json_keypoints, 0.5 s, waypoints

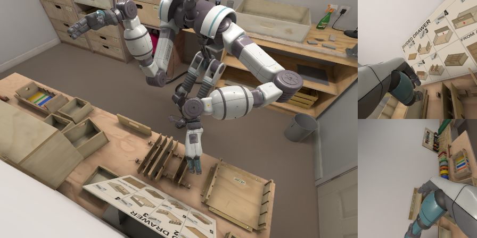R 731 -37 538, 72 69 8, 67 -67 -32, 119, tips 21 -14 152, 30 130 154, 6 130 155. L 704 596 147, 10 33 -94, -66 -68 -32, 18, tips 21 -39 153, 30 -77 155, 6 -77 154. Base. Camera 982 757 849, -46 -44 -77, -71 70 3
{"right": {"points": [644.8, -119.8, 529.1, 684.5, 9.4, 560.2, 778.1, -83.5, 516.2], "thumb": [21.3, -13.6, 151.9], "index": [29.9, 129.6, 153.6], "middle": [5.8, 130.3, 154.5]}, "left": {"points": [691.5, 555.4, 259.0, 691.4, 582.7, 140.6, 716.4, 608.4, 152.5], "thumb": [21.2, -39.0, 153.0], "index": [29.5, -77.2, 154.7], "middle": [5.6, -77.3, 154.2]}, "base": [0.0, 0.0, 0.000]}

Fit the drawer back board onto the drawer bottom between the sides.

{"right": {"points": [644.9, -119.7, 529.1, 684.6, 9.5, 560.1, 778.1, -83.5, 516.1], "thumb": [21.3, -13.5, 151.9]}, "left": {"points": [685.5, 496.8, 252.7, 697.5, 540.9, 140.1, 732.9, 546.9, 152.7], "thumb": [21.3, -38.7, 153.1], "index": [29.5, -77.3, 154.1], "middle": [5.6, -77.5, 154.3]}, "base": [0.1, 0.1, 0.000]}
